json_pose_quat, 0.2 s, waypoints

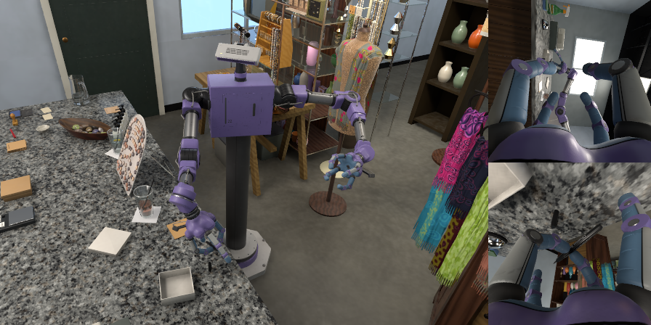R 823 -216 91, 21 42 -88, -49 83 27, 7, tips 0 -13 162, 118 0 177, 0 13 162, -117 0 177. L 606 360 250, 62 -79 1, 62 49 61, 76, tips 0 47 179, 48 0 179, 0 -48 179, -48 0 179. Camera 1825 -284 1209, -81 14 -57, 16 99 3
{"right": {"position": [0.823, -0.216, 0.091], "rotation": [0.156, -0.227, 0.944, 0.183], "gripper": 0.007, "thumb": [0.000, -0.013, 0.162], "index": [0.118, 0.000, 0.177], "middle": [0.000, 0.013, 0.162], "ring": [-0.117, 0.000, 0.177]}, "left": {"position": [0.606, 0.360, 0.250], "rotation": [0.705, 0.497, 0.499, -0.088], "gripper": 0.076, "thumb": [0.000, 0.047, 0.179], "index": [0.048, 0.000, 0.179], "middle": [0.000, -0.048, 0.179], "ring": [-0.048, 0.000, 0.179]}}

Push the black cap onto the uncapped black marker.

{"right": {"position": [0.844, -0.208, 0.098], "rotation": [0.177, -0.135, 0.947, 0.231], "gripper": 0.000, "thumb": [0.000, -0.010, 0.160], "index": [0.118, 0.000, 0.176], "middle": [0.000, 0.009, 0.159], "ring": [-0.116, 0.000, 0.177]}, "left": {"position": [0.607, 0.352, 0.247], "rotation": [0.761, 0.363, 0.527, -0.110], "thumb": [0.000, 0.047, 0.178]}}
